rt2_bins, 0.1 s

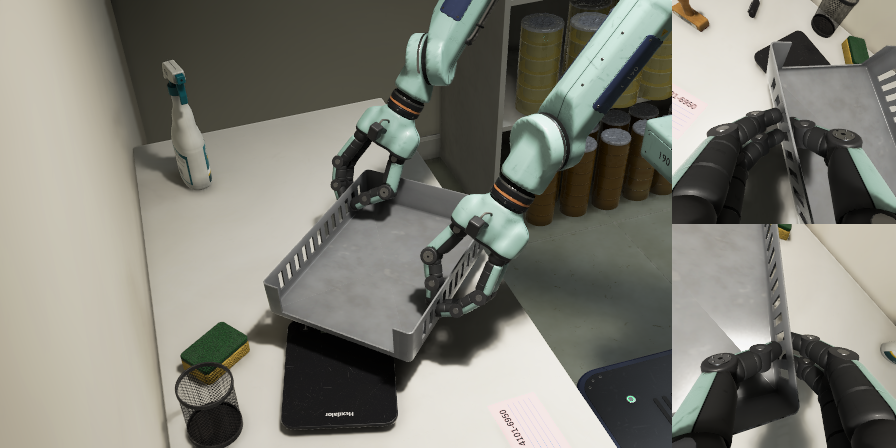R 739 -281 104, 57 8 -82, 56 -77 31, 0, tips 0 -14 175, 15 8 177, -15 7 177. L 679 20 105, 57 8 -82, 56 -77 31, 0, tips 0 11 176, 15 -11 178, -15 -11 178. Camera 990 832 934, -15 -77 -61, -97 25 -7

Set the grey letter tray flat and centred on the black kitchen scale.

0 140 142 128 129 128 135 255 128 128 128 128 128 128 128 128 128 131 139 128 128 129 137 255 128 128 128 128 128 128 128 128 128
